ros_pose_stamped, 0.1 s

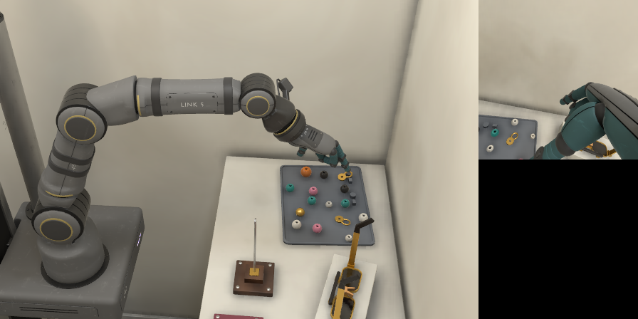R 589 61 1044, 17 35 -92, 91 -42 0, 61, tips 13 -11 103, 13 89 104, 5 37 63. Base. Camera 489 -868 1824, -6 76 -65, 100 7 0
pose: {position: {x: 0.5887, y: 0.0614, z: 1.0436}, orientation: {x: -0.827, y: -0.527, z: -0.166, w: 0.105}}
gripper: {position: 0.0609}
thumb: {thumb_x: 0.0127, thumb_y: -0.0106, thumb_z: 0.1032}
index: {index_x: 0.0131, index_y: 0.0888, index_z: 0.1039}
middle: {middle_x: 0.0047, middle_y: 0.0369, middle_z: 0.0627}
base: {forward: 0.0000, left: 0.0000, turn_left: 0.000}

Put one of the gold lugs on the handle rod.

pose: {position: {x: 0.5884, y: 0.0621, z: 1.0163}, orientation: {x: -0.827, y: -0.527, z: -0.166, w: 0.105}}
thumb: {thumb_x: 0.0126, thumb_y: -0.0103, thumb_z: 0.1033}
index: {index_x: 0.0138, index_y: 0.0890, index_z: 0.1043}
middle: {middle_x: 0.0047, middle_y: 0.0369, middle_z: 0.0626}
base: {forward: 0.0001, left: 0.0001, turn_left: -0.001}
